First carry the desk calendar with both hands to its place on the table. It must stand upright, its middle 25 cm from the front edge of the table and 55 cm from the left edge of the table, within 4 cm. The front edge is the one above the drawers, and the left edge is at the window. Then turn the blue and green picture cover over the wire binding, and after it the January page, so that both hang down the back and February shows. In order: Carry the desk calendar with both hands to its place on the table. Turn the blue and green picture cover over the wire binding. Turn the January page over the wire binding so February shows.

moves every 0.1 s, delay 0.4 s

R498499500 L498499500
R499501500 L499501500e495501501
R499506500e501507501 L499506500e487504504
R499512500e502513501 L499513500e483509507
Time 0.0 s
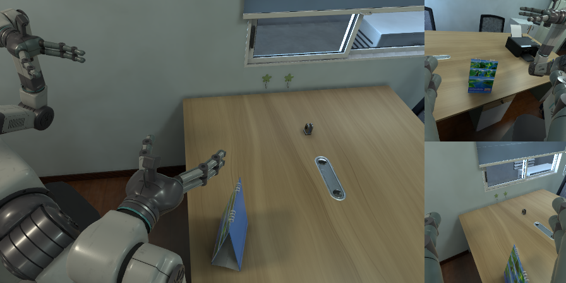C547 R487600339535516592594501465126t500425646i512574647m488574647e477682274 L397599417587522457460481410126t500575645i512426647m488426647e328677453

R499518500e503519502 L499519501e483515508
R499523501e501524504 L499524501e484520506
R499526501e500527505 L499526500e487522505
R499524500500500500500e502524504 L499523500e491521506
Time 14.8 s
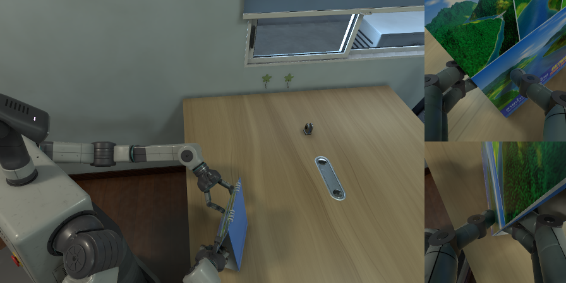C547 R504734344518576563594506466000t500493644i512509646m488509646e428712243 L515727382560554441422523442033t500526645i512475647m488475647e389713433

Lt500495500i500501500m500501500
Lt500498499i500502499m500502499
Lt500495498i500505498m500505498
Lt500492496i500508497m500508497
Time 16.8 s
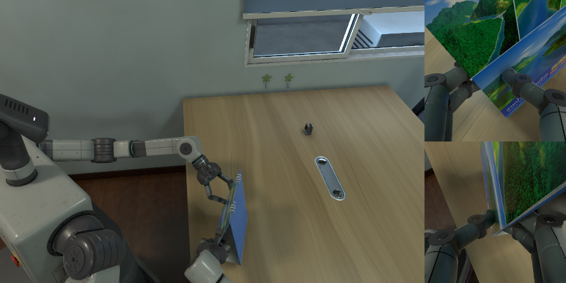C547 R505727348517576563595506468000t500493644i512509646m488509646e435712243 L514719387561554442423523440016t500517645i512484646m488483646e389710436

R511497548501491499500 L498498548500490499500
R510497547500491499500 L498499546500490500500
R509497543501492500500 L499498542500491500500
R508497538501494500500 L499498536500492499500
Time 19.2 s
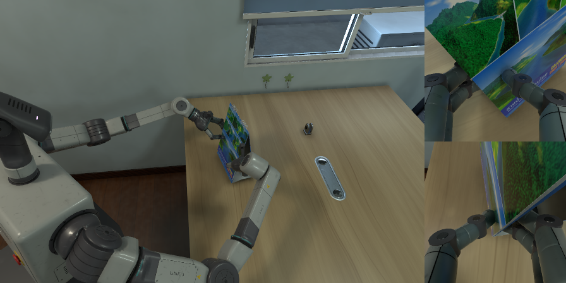C547 R526733435482575563598506521000t500493644i512509646m488509646e502709312 L514725473581555481464522409016t500517644i512484646m488483646e377704455

R498498500t500511495i500490496m500489495 Lt500496499i500503500m500504499
Rt500502499i500498499m500498499 Lt500499500i500501500m500501500
Rt500499500i500501500m500501500 Lt500501500i500499500m500499500
Rt500499500i500501500m500501500 Lt500502500i500499500m500498500
Rt500498500i500502500m500501500 Lt500503500i500498500m500498500
Rt500498499i500502499m500502499 Lt500503500i500498500m500497500
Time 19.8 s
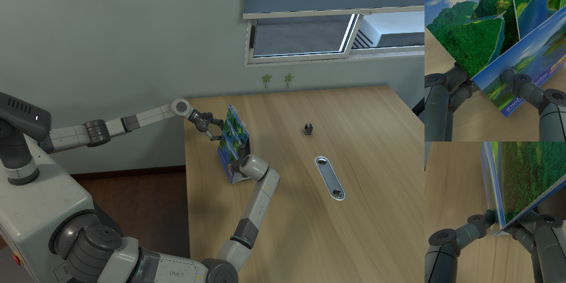C547 R526734435482575563598506521000t500493645i512509646m488509646e502709312 L514726473582554481464522409016t500517644i512483646m488483646e377705455

Rt500491500i500507500m500507500 Lt500509501i500492500m500493500
Rt500487501i500512500m500513500 Lt500513501i500488500m500489500
Rt500488501i500510500m500510500
Ri500506500m500506500 Lt500506500
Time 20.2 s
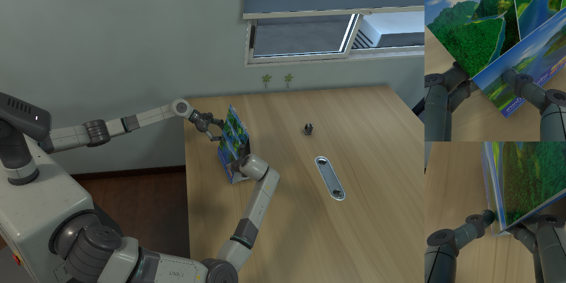C547 R526734435482575563598506521004t500490645i512512647m488512647e502710312 L515727473582554482465523409021t500519644i512481647m488481647e377705455

hold
hold
Rt500499500
hold
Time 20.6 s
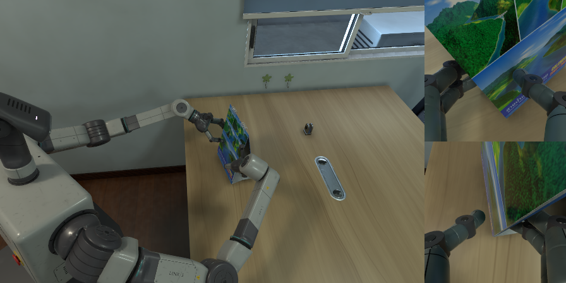C547 R526734435482575563598506521027t500478645i512522646m488522646e502710312 L515727473582554482465523409043t500531645i512471647m488471647e377705455

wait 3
Le504500495
hold
hold
L498498499
L498498499
L498498500
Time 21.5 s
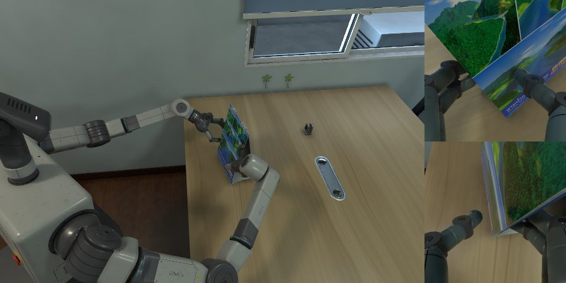C547 R526734435482575563598506521030t500476645i512523646m488523646e502709312 L515726473582554482465523409045t500532645i512469647m488469647e377705454

R499498498 L495498506
R500498496 L491498513
R501498493 L487499519496497500500
R502498491 L484500520492493500500
R502498489 L485502514489491500500
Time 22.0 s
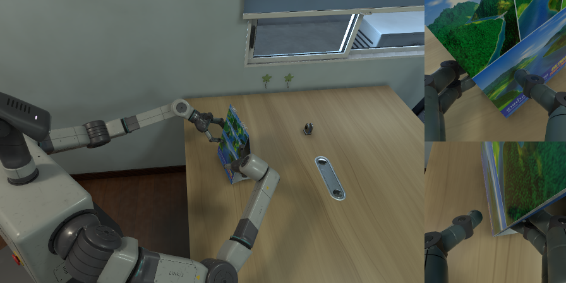C547 R526734435482575563598506521030t500476645i512523646m488523646e502710312 L514726473582554482465523409045t500532645i512469647m488469647e377705454

R502498489 L489502505486489500500
R502498489 L492502500485488500500
R502498489 L492502499485488500500
R502499489 L492501499485488500500
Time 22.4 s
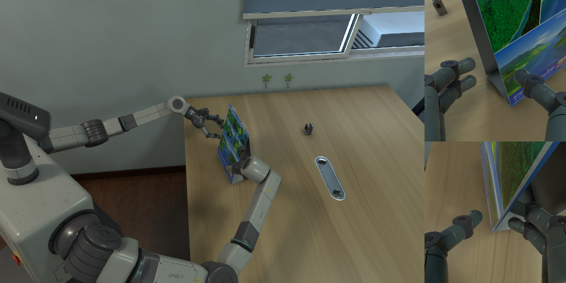C547 R527734432482575563598506521030t500476645i512523646m488523646e502709310 L509727481583553483471516406045t500532645i512469647m488469647e374706456

R502499489501500500500t500499500i500501500 L492502499485488501500
R501499489502501501500 L493501499485488501500
R499501489502501501500t500499500i500502500m500502500 L493502499485488500500
R497502491503502501500e494507492 L493501499485488500500
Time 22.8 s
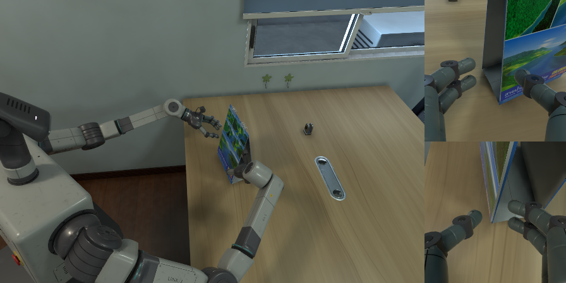C547 R528734427482575563598506521030t500476645i512523646m488523646e502709306 L506729481586550486488494401045t500532645i512469647m488469647e369711456

R496501493504502502500t500499500 L492502499485488500500
R494502496504502502500 L493501499485488500500e496509495
R494502498504503502500t500498500i500501500m500501500 L493502500485488501500
R494502498504503502500 L494501499485488501500
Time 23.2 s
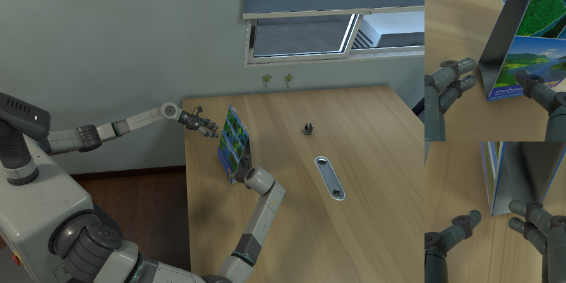C547 R529734423482573566598507520032t500475645i512524646m488524646e501709301 L504730481587548491505472404045t500532645i512469647m488469647e365714456

R494501498504502502500t500498500i500502500m500502500 L493501500485487500500
R494502498504502502500 L493502499485488500500
R494502499504502502500i500502500m500502500 L493501499485488500500
R494502499504502502500t500499500 L494501498485488501500
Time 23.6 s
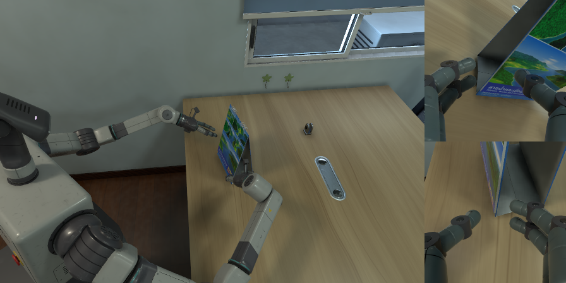C547 R527736421482568571598509516035t500473645i512525646m488525646e498712296 L501731481588547497524449417045t500532645i512469647m488469647e360718455

R494502498504503502500t500499500 L494501499485488501500
R494502498505503502500t500499500i500501500m500501500 L494500499485488500500
R494501499505502502500t500498500i500502500m500501500 L493501499485488500500
R493501499504502502500t500499500m500501500 L493501499485488500500
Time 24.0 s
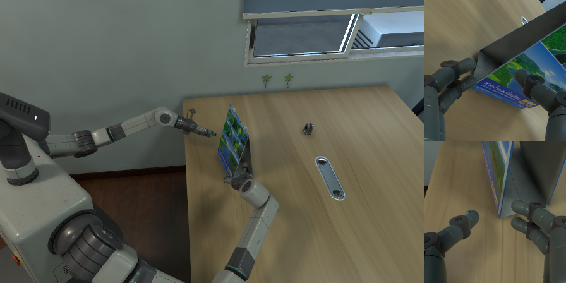C547 R525737421482564575598511514038t500472646i512527646m488527646e496714293 L499733481588547502536435434045t500532645i512469647m488469647e358720454

R493502499504502502500t500498500m500502500 L494501500485488501500
R494502499504502502500t500499500 L494502499485488501500
R494502499504502502500t500498500i500501500m500502500 L494502499485488500500e502508490
R493502498504503502500t500499500 L493501499485488500500
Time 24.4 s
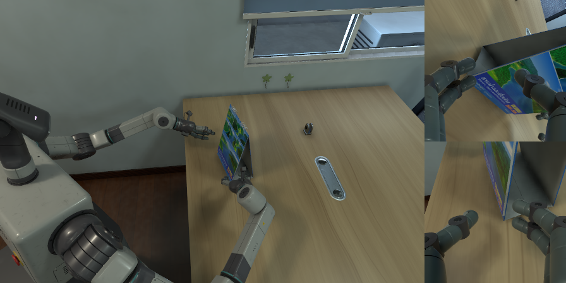C547 R523738420483558580598514511040t500471646i512528646m488528646e493716290 L497734481587548507546422457045t500532645i512469647m488469647e356723452

R493502498504503502500t500499500i500502500 L493502499485488501500
R494502498504502502500t500499500m500501500 L493500500486488501500
R494502499504502502500t500498500i500502500m500502500 L493502499485488501500
R494502499504503502500 L493502499485487500500
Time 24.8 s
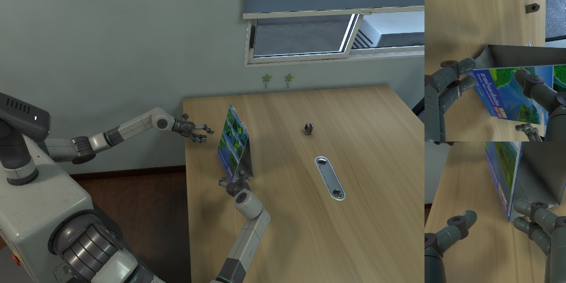C547 R521740420484553583598516509043t500469646i512529646m488530646e490719288 L495735480585551511552416485045t500532645i512469647m488469647e356726450

R494502499504503502500i500502500 L493502499485487500500
R493502498504502502500i500501500 L494504499485488500500
R494501499504502502500t500499500i500501500m500501500 L499506499486489500500
R494501499504502502500 L510515498490492501500
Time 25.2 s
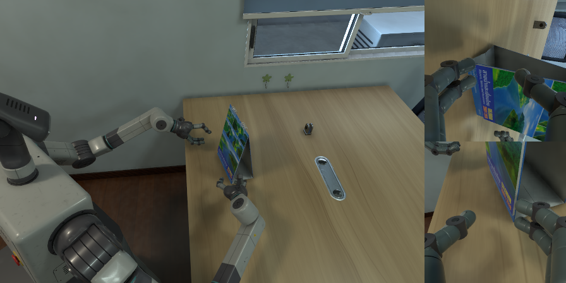C547 R519741420486547587598519505047t500467646i512531646m488531646e485722285 L492737480582555515553417517045t500532645i512469647m488469647e356729445

R495501499503502501500 L522522496495496501500
R497501499502501501500 L524520496
R498500499502501500500 L519515497
R497499499 L509507498
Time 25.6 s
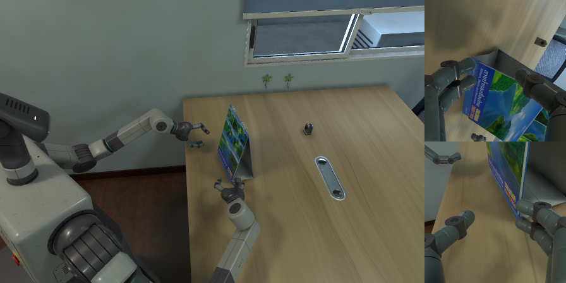C547 R517743419487542590597522504048t500467645i512532646m488532646e482725283 L491740480580558516548422540045t500532645i512469647m488469647e357731442

hold
R499497500500500500500
R499498500
L499499500
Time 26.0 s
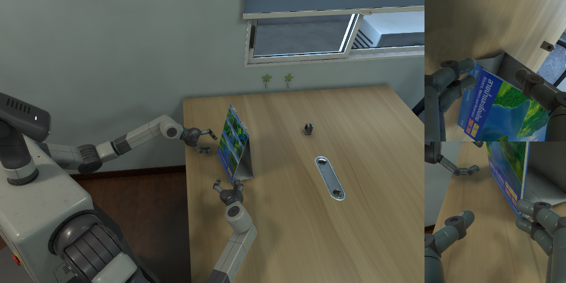C547 R516744419488539591597523503049t500466645i512532646m488532646e479727282 L501748479579559516549423542045t500532645i512469647m488469647e365729440

hold
L503499500
L511501499500502500500
L516503499
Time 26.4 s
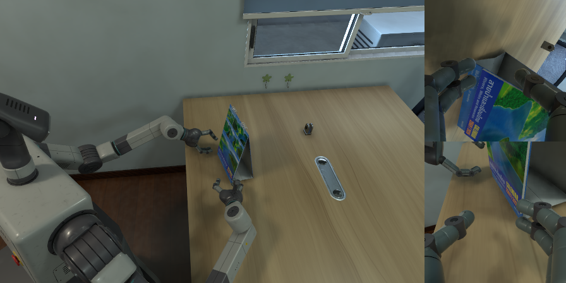C547 R516743419488539591597523503049t500466645i512532646m488532646e478727282 L501748479579559516548423542045t500532645i512469647m488469647e366729439

L512503500
L506500501
L501499501
L501498501
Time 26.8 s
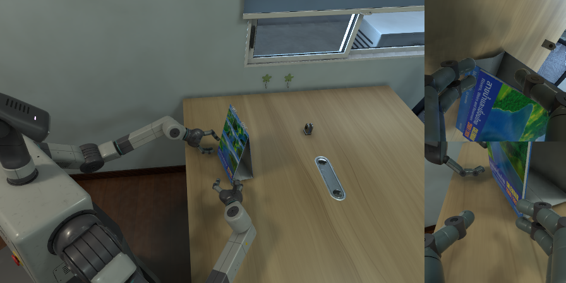C547 R516743419488539591597523502049t500466645i512532646m488532646e478727282 L505749479579559515549423541045t500532645i512469647m488469647e368727439

hold
L500498500
hold
hold
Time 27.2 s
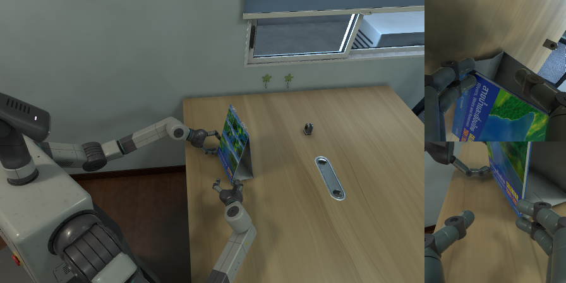C547 R516743419488539591597523503049t500466645i512532646m488532646e478727282 L508750479579559515549423541045t500532645i512469647m488469647e371725440

hold
L499498500
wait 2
L499497500
Lm500500499
L500497500
hold
L499497500m500501500
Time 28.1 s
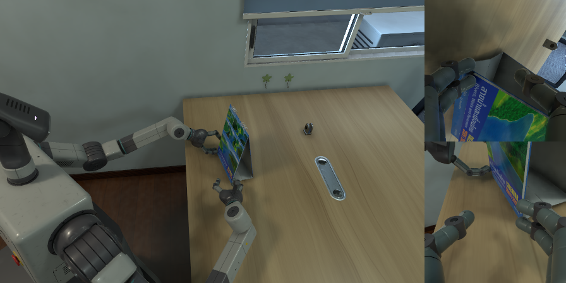C547 R516743419488539591597523503049t500466645i512532646m488532646e478727282 L508750479579559515549423541045t500532645i512469647m488469647e372724440

hold
Lm500502500
Lm500503500
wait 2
Lm500504500
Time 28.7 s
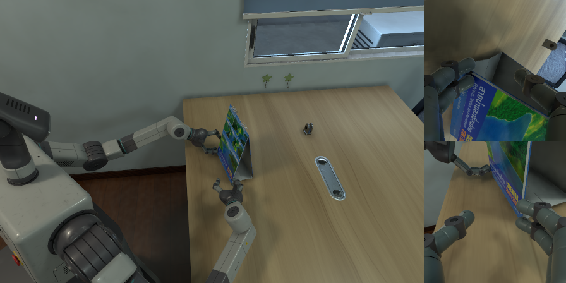C547 R516743419488539591597523503049t500466645i512532646m488532646e478727282 L508750479579559515549423541046t500532645i512469647m488467647e372724440

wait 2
Lm500504499
Lm500504499
L498498500
L497497500m500504499
L496497500499501501500
L496497500499501502500
L496496500499500503500
L496496500498500504500
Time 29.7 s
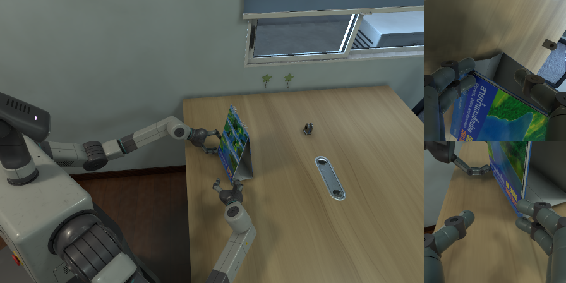C547 R516743419488539591597523503049t500466645i512532646m488532646e478727282 L508750479579559515549423541046t500532645i512469647m488469647e372724440

L496495501498500506500
L496495501498500506500
L496495500498500506500
L496496500498500506500e506488508
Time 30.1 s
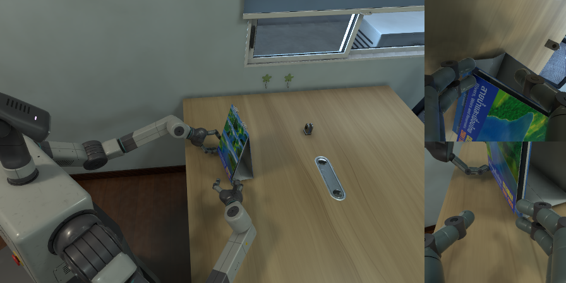C547 R516743419488539591597523503049t500466645i512532646m488532646e478727282 L507750479578561514552425542045t500532645i512469647m488469647e372723441

L496495501498500505500e505487510
L495496501498500505500e504488509
L496496500499500504500e505491505
L497496500499500503500e505493503
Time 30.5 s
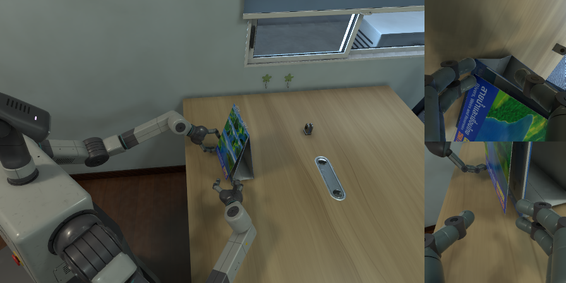C547 R516743419488539591597523503049t500466645i512532646m488532646e478727282 L506749480572568512558431544045t500532645i512469647m488470646e374720443

Le504495501
L498498499m500502500
hold
Lm500501500
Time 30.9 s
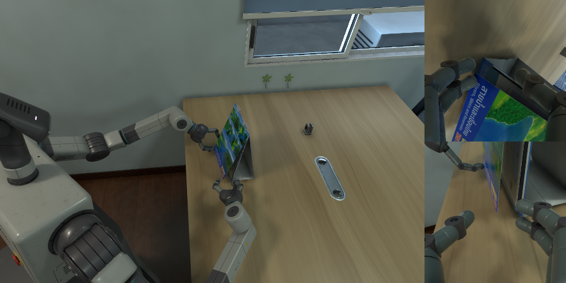C547 R516743419488539591597523503049t500466645i512532646m488532646e478727282 L505748480567574510563437545045t500532645i512469647m488470646e375716446

hold
R497499507500504500500
R494499517500508500500
R492499522500509499500
R491498522500509499500 Lm500500499
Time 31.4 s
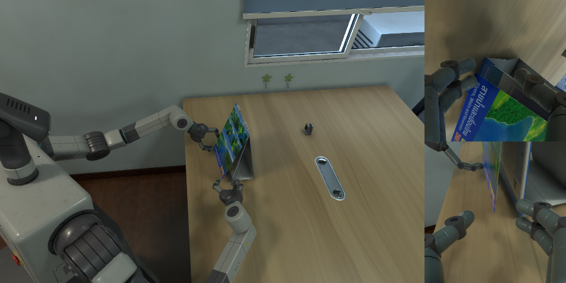C547 R516743419488539591597523503049t500466645i512532646m488532646e478727282 L504748480566574510564438546045t500532645i512469647m488470647e375716447

R492498521500506500500
R492498522500503500500
R493498520
R494498517 Lm500500501
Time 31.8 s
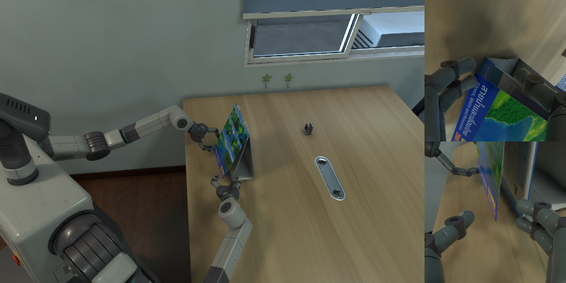C547 R514744425497539592597523494049t500466645i512532646m488532646e479727284 L504748480566574510564438546045t500532645i512469647m488470647e376716447

R496498510 L498499504500500498500
L496501510501500495500
R496495500501502503500 L489502520502500491500
R493492499501503507500 L483500528502500487500
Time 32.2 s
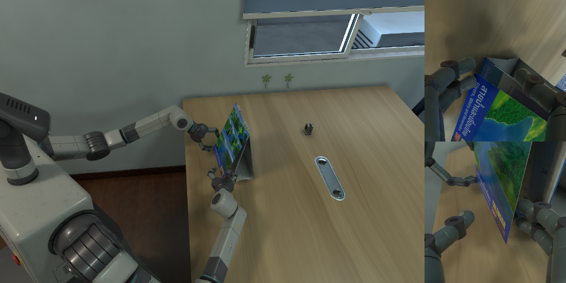C547 R512744434502539592597523488049t500466645i512532646m488532646e481728291 L504748480566574510564438546045t500532645i512469647m488470646e376716447

R488488498502505513500 L474498530502500485500
R485484498503507517500t500499500i500501500m500501500 L469497527503500485500
R482477497503508521500 L475498518503499489500
R480470497504508523500t500498500i500502500m500502500e492507501 L489497507
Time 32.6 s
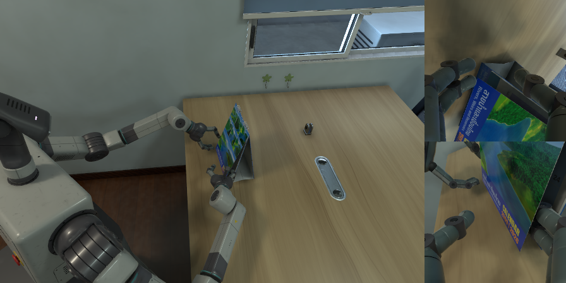C547 R511743437503539592596524487049t500466645i512532646m488532646e482729293 L503749484571570511559433544045t500532645i512469647m488469647e372718447

R480463497504508524500e490508504 L498498500
R479458498505508525500i500502500m500502500
R479455498505508525500t500499500
R479455498504508525500t500498500i500502500m500502500
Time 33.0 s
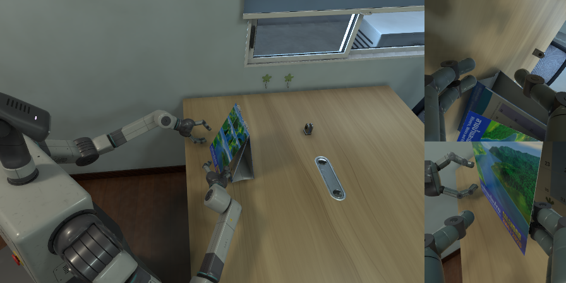C547 R504735436502536593584551479050t500466645i512533646m488533646e479730291 L492748496583554514544421542045t500532645i512469647m488470647e359727447

R484452499505508525500
R491452500505507525500t500498500i500502500
R497452501506505525500m500501500e499508528
R501449502506505526500t500498500i500502500m500502500e501506532
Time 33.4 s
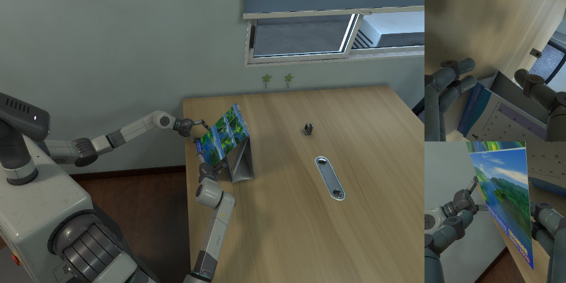C547 R497720435501531595561576475053t500465645i512534646m488535646e476733292 L492748496583554514544421542045t500532645i512469647m488470647e359727447

R504452503506505525500e503502533
R506449503506505525500i500502500e506498535
R512455503504505525500t500498500i500502500m500502500e509495536
R520456504503505526500 L499498499
